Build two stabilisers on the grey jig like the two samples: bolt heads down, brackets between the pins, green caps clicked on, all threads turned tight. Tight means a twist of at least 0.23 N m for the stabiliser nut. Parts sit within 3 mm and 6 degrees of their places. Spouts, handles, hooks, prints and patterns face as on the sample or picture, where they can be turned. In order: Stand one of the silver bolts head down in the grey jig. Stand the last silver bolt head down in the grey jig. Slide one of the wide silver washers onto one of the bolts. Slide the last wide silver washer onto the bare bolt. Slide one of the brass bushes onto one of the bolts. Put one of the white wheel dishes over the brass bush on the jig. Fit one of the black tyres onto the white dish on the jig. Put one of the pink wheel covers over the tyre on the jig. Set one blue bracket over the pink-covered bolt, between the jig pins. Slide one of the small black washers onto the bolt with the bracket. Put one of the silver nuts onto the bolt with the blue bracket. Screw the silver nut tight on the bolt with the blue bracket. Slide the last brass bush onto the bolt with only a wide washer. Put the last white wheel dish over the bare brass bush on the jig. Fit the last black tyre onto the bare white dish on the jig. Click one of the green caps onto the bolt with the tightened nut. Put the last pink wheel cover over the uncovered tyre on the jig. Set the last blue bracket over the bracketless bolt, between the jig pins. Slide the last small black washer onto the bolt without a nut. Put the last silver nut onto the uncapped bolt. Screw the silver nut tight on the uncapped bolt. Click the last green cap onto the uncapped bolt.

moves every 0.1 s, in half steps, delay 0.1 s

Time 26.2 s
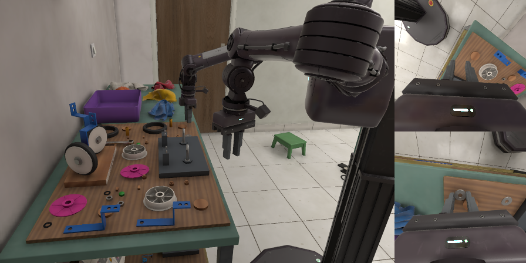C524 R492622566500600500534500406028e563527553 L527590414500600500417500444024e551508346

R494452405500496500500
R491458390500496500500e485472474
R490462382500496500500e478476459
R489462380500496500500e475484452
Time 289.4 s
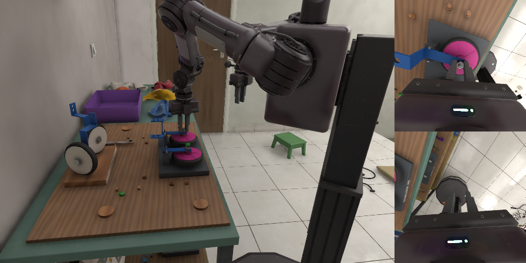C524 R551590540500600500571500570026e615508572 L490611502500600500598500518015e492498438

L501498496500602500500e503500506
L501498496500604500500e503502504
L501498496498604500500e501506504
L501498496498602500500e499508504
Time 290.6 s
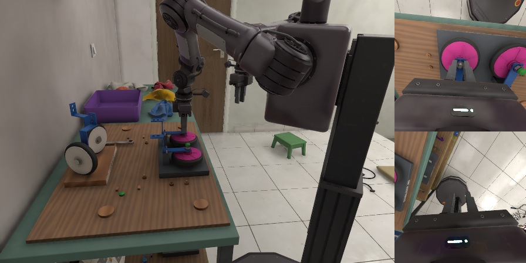C524 R551590540500600500571500570026e614508572 L490611502500600501508501400015e493497439

hold
hold
L499498496498492500510
L499498496500484500500
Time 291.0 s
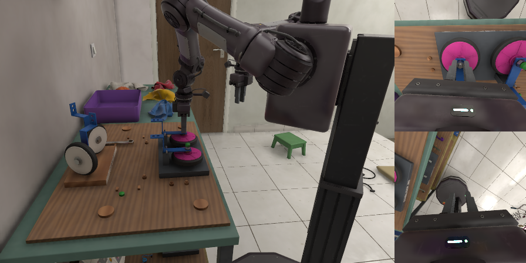C524 R551590540500600500571500570026e614508572 L490611502500600500507500400015e493497439

L501498496500488500500
hold
L501498496
hold
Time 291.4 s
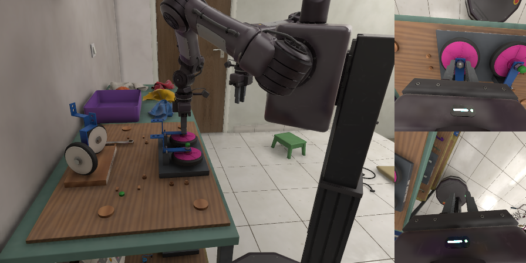C524 R551590540500600500571500570026e614508572 L490611502500600500512500401025e493497439

hold
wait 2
L502494498
L502486498
L499464496
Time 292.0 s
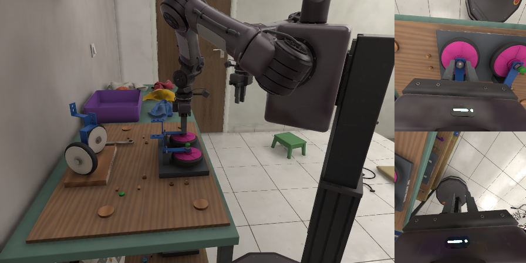C524 R551590540500600500571500570026e614508572 L490610502500600500512500401025e493496439

L496444491500496500500
L489430474500486500500
L479426453500476500500
L463442425500460500500
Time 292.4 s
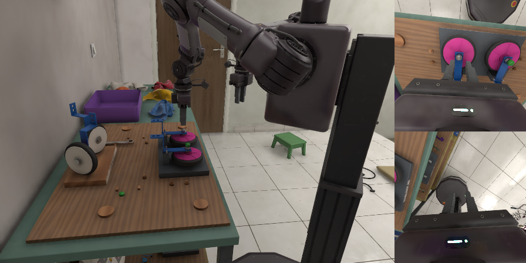C524 R551590540500600500571500570026e614508572 L488597499500600500520500402025e493488430

L451466403500448500500
L443490391500440498500e463514399
L440504385500436498500e457540390
L439510383500436500500e465546391
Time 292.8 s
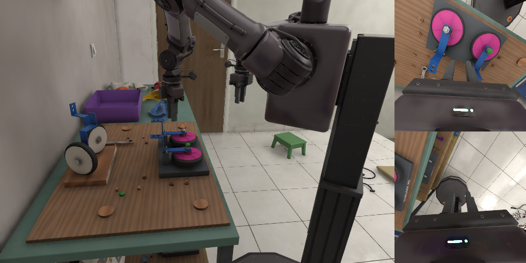C524 R551590540500600500571500570026e614508572 L478591481500600500552500415025e488487413

L441510383498436500500
L441510383498434500500e496534401
L441508383500434500500e502544402
L442510385500436500500
